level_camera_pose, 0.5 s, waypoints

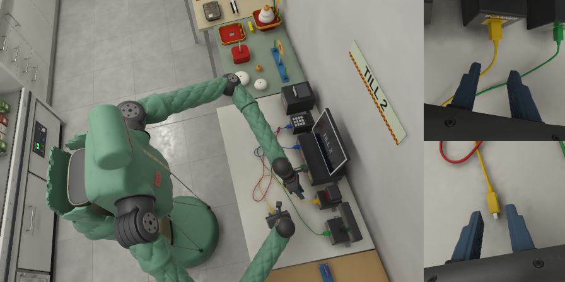R 83 1575 376, -16 85 50, 96 0 30, 29. L 223 1520 458, 46 80 -40, -12 -39 -91, 34. Base. Camera 2468, -13 88 45, 99 15 0
R521894344484585550596500530029 L556880364546580460488461409034 B500500500

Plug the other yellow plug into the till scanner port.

R520900345485585550596500530029
